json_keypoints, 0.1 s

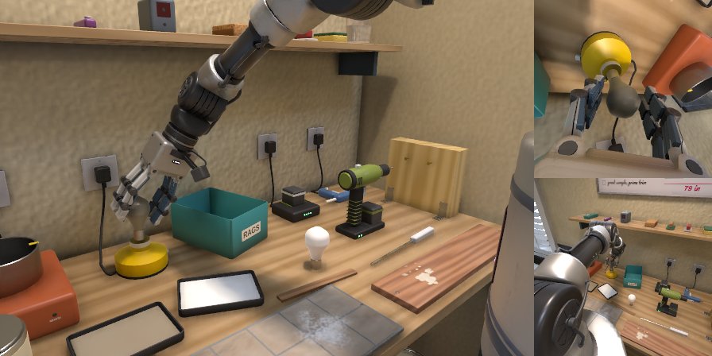R 712 305 128, 28 45 -85, -21 89 41, 66. Camera 2 511 404, 77 -57 -29, -59 -81 0
{"arm": {"points": [678.0, 250.7, 229.4, 720.7, 266.7, 110.4, 703.0, 343.1, 145.3]}}

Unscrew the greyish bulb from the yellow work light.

{"arm": {"points": [678.2, 252.6, 230.4, 718.6, 266.4, 110.4, 705.1, 343.5, 145.3]}}
